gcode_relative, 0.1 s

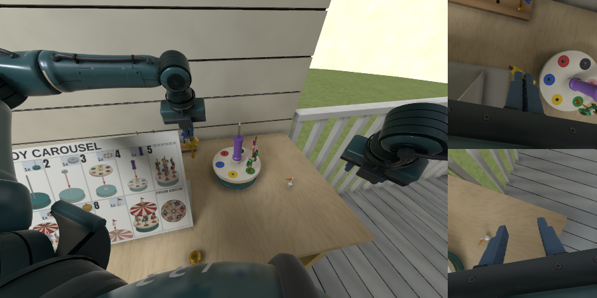R 475 -211 203, 47 -24 -85, -45 -89 0, 46. L 461 277 223, 30 17 -94, 49 -87 0, 4. Base. Head 20 40. Camera 109 29 500, 72 26 -64, 34 -94 0

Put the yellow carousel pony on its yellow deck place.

T2 G91 G1 X1.9 Y-24.8 Z-3.7 A0.0 B0.0 C0.0 S0.0
